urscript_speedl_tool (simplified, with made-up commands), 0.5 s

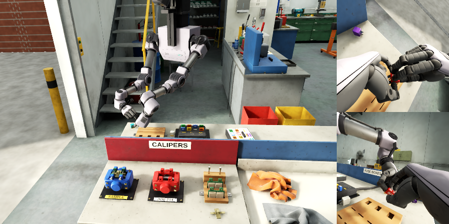R -228 756 1424, 67 63 -40, 10 -61 -79, 20, tips 15 29 124, 22 64 125, 5 64 125, -11 40 66, -27 38 59. L -217 775 1419, -14 55 83, 56 -64 52, 14, tips 15 -26 108, 23 -65 109, 5 -45 62, -12 -43 56, -28 -40 51. Base. Camera 884, -1 45 89, 100 3 0

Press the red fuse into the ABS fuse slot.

right: speedl(in_tool([-0.002, 0.002, 0.006, 0.00, -0.01, -0.02]), a=5)
right: rq_move(233)
right: set_thumb([0.001, 0.011, 0.001])
right: set_index([0.000, -0.014, 0.000])
right: set_middle([0.000, -0.015, 0.000])
right: set_ring([0.000, 0.000, 0.000])
right: set_little([0.000, 0.000, 0.000])
left: speedl(in_tool([0.000, 0.000, 0.000, 0.00, 0.00, 0.00]), a=5)
left: rq_move(255)
left: set_thumb([0.000, 0.000, 0.000])
left: set_index([0.000, 0.000, 0.000])
left: set_middle([0.000, 0.000, 0.000])
left: set_ring([0.000, 0.000, 0.000])
left: set_little([0.000, 0.000, 0.000])
set_base([0.000, 0.000, 0.000])
